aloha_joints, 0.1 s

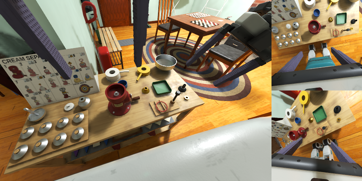R joints 53 98 -27 118 -55 91 -114, 331 -339 292, 15 41 -90, -57 -71 -41, 128. L joints 140 13 -92 92 -41 97 -99, 305 1 412, 0 0 -100, 0 -100 0, 128. Torso joints 268. Base. Head -15 52. Camera 143 -20 520, 60 -16 -78, -26 -96 0
[2.447, 0.229, -1.607, 1.603, -0.709, 1.695, -1.724, 1.00, 0.926, 1.710, -0.479, 2.062, -0.963, 1.591, -1.988, 1.00, 0.268, 0.000, 0.000, 0.000, -0.267, 0.901]

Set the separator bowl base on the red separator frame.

[2.448, 0.228, -1.606, 1.599, -0.708, 1.699, -1.726, 1.00, 0.999, 1.607, -0.561, 2.045, -1.003, 1.617, -1.948, 1.00, 0.267, 0.000, 0.000, 0.000, -0.267, 0.901]
